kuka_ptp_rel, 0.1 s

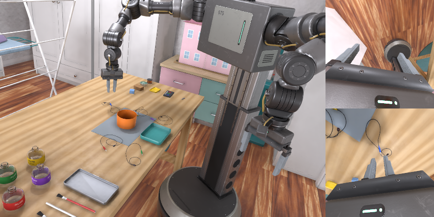R joints 85 48 -125 90 -52 -3 -129, 491 -419 96, 0 0 -100, 99 -16 0, 22. L joints -49 124 17 115 -48 6 137, 413 478 251, 0 0 -100, 0 -100 0, 110. Torso joints 860. Base. Camera 1038 774 693, -55 -70 -46, -82 55 13

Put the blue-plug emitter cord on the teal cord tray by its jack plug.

R: PTP_REL {A1 -1.70, A2 -0.93, A3 0.05, A4 -1.59, A5 1.25, A6 -0.19, A7 -0.37}
R: GRIP(16.2)
L: PTP_REL {A1 0.04, A2 0.02, A3 0.01, A4 0.08, A5 -0.03, A6 -0.03, A7 0.08}
